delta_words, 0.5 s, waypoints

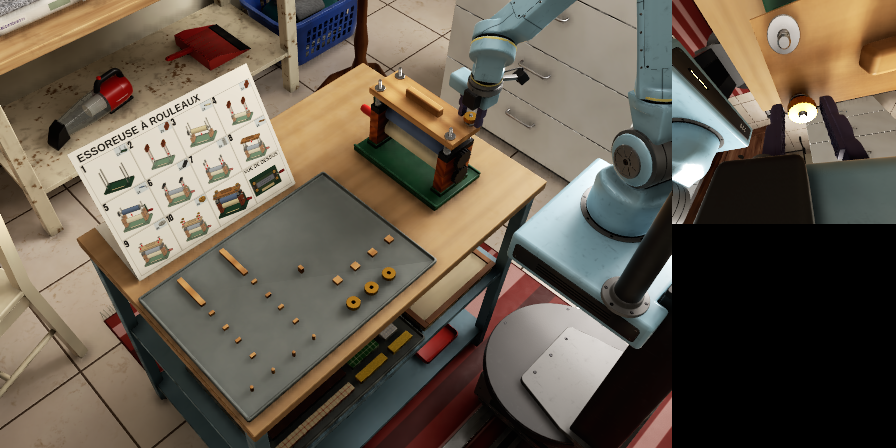R 301 959 1048, 0 100 0, -62 0 78, 36. Base. Camera 1168, 0 78 62, 100 0 0

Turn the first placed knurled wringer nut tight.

R right 7 away 18 ccw 64 B500500500
